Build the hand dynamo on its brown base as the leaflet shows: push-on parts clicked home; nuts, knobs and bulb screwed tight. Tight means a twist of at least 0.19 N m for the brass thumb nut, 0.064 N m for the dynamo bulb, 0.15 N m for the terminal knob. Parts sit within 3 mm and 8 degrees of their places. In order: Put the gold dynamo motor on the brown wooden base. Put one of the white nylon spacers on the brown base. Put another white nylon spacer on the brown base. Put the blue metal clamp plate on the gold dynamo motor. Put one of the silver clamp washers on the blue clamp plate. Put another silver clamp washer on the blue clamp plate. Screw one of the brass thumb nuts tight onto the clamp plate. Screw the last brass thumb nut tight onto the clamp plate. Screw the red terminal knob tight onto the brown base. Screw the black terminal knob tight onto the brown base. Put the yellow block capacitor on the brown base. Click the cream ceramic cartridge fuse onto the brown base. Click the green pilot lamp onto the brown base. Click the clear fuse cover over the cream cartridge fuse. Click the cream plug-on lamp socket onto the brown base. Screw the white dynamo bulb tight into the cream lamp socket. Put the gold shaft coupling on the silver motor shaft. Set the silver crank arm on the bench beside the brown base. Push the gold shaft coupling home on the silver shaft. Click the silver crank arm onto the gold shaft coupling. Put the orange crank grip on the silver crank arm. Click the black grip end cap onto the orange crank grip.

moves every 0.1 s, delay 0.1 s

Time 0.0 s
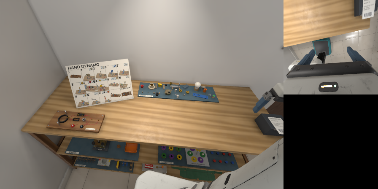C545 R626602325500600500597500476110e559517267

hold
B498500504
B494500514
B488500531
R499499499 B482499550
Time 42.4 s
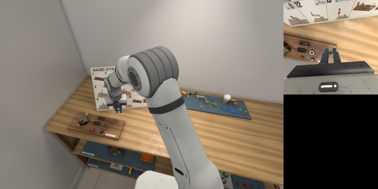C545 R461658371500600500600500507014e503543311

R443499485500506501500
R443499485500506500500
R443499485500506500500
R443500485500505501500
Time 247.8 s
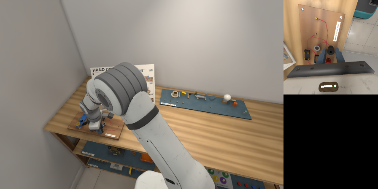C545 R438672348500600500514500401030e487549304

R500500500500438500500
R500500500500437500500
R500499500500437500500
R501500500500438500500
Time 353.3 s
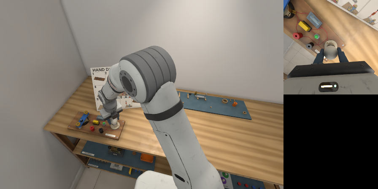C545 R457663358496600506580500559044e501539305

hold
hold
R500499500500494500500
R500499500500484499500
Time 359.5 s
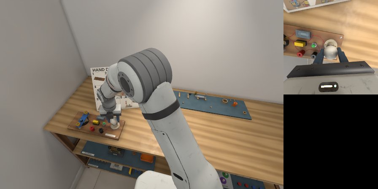C545 R457664358500600500600500493044e500541306

R500500499500562500500
R500500499500562500500
R500500499500562500500
R499500499500563500500
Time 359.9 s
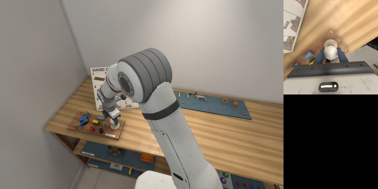C545 R458664358500600500558500419044e500541306

R499500499500562500500
R499500499500561500500
R499500500500559500500
R499500500500545501500
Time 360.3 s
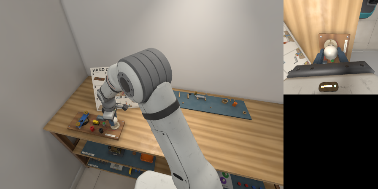C545 R457664358500600500476500403044e500541306

R499500500500524501500
hold
hold
hold
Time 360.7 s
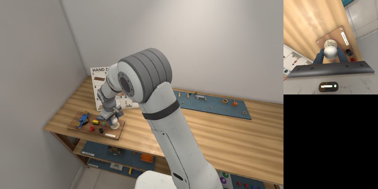C545 R457664358500600500439500421044e500541306

R500500500500499500507
hold
hold
hold
hold
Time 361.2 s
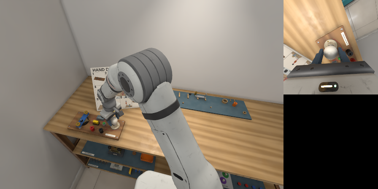C545 R458664358500600500439500421051e500541306

hold
R500500500500494500500
R500500500500482500500
R500500500500466500500
R500499500500451500500
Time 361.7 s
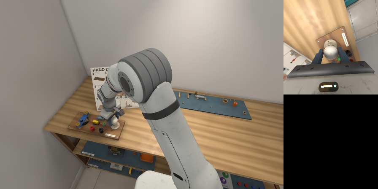C545 R458664358500600500448500415051e500541306

R500499500500442500500
R500499500500439500500
R500500499500438500500
R500500499500438500500
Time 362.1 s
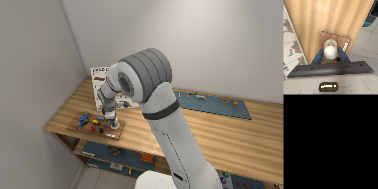C545 R457664358500600500520500402051e500541306

R500500500500438500500
R500500500500437500500
R500500500500437500500
R500500500500438500500
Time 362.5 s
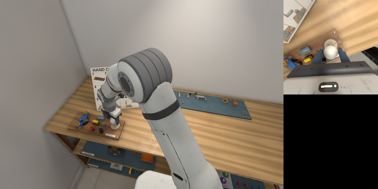C545 R457664358500600500588501452051e500541306

R500500500500438500500
R500500500500438500500
R500500500500438499500
R500500500500438499500
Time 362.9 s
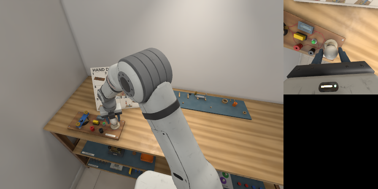C545 R457664358499600500593500536051e500541306

R500500500500437500500
R500499500500437500500
R500499500500438500500
R500500500500438500500
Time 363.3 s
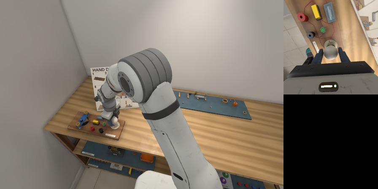C545 R457664358500600500532500595051e500541306

R500500500500438500500
R501500500500438500500
R500500499500438500500
R500500500500438500500
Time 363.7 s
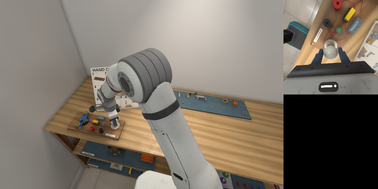C545 R457664358500600500449500586051e500541306

R500500500500438500500
R500499500500438500500
R500500500500439500500
R500500500500441500500
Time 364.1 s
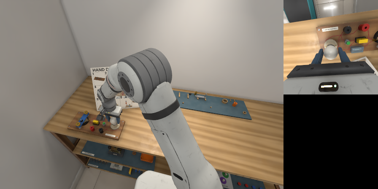C545 R457664358500600500401500516051e500541306

R500500500500455500500
R500499500500476500500
hold
hold
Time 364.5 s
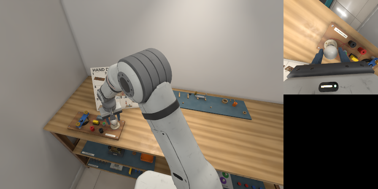C545 R457664358500600500410500456051e500541306

hold
R500500500500500500497
hold
hold
R500500500500501500497
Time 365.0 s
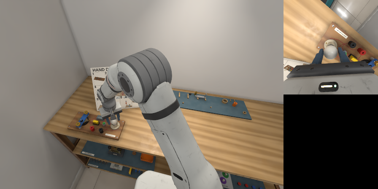C545 R457664358500600500411500455048e500541306

R500500499500500500497
R500500499500500500497
R500500499500500500497
hold
R500500499500507500500
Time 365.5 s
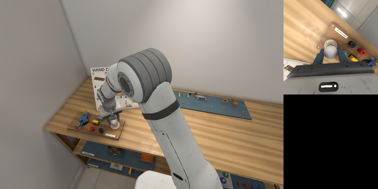C545 R457664358500600500411500455044e500541306

R500500499500518500500
R500500499500534500500
R500500499500549500500
R500500499500559500500
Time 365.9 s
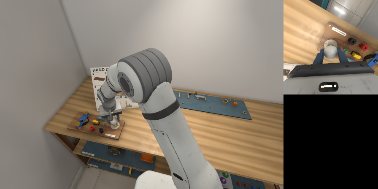C545 R457664358500600500403500478044e500541306

R500500499500562500500
R500500499500563500500
R500500499500563500500
R500500499500563500500
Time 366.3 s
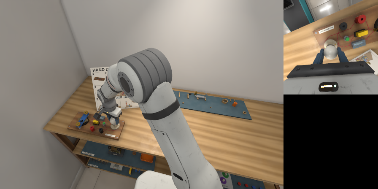C545 R457664358500600501418499557044e500541306

R500500499499562500500
R500500499499562500500
R500500499499562500500
R500500499500562500500
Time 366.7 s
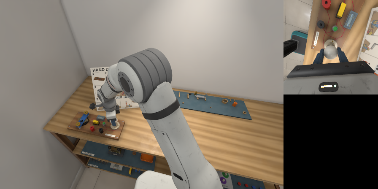C545 R457664358500600500491500600044e500541306

R500500499500562500500
R500500499499563500500
R500500500499563500500
R500500500499562500500
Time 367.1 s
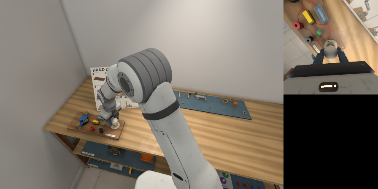C545 R458664358500600501570500571044e500541306

R500500500500562500500
R500500500500562500500
R500500500500562500500
R500500500500562500500
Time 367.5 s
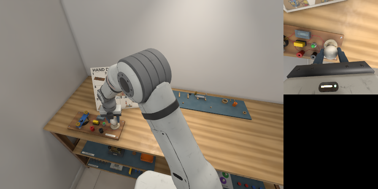C545 R457665358500600500600500492044e500542306

R500500500500563500500
R500500500500563500500
R500500499500562500500
R500500499500562500500
